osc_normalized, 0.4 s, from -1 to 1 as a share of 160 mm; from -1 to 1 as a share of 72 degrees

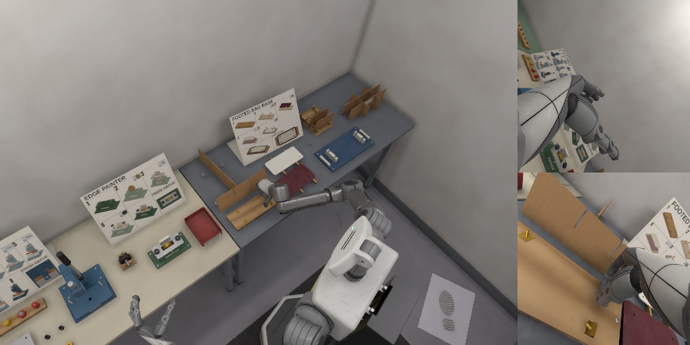R 620 -305 30, 4 -10 -99, 97 -24 7, 0, tips 19 45 122, 20 57 123, 7 47 71, -11 46 63. L 508 452 488, 57 -81 17, -82 -57 2, 104, tips 9 10 133, 25 -112 135, 7 -113 135, -11 -113 131. Base. Camera 96 518 1735, 31 -45 -84, -79 -62 4

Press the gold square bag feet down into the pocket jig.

[-0.006, -0.017, 0.002, 0.000, 0.000, 0.000, 1.00, -0.001, -0.003, 0.004, 0.001, -0.009, -0.008, 0.000, 0.006, 0.001, 0.000, -0.008, 0.002, 0.000, 0.000, 0.000, 0.000, 0.000, 0.000, -1.00, 0.000, 0.000, 0.000, 0.000, 0.000, 0.000, 0.000, 0.000, 0.000, 0.000, 0.000, 0.000, 0.000, 0.000, 0.000]
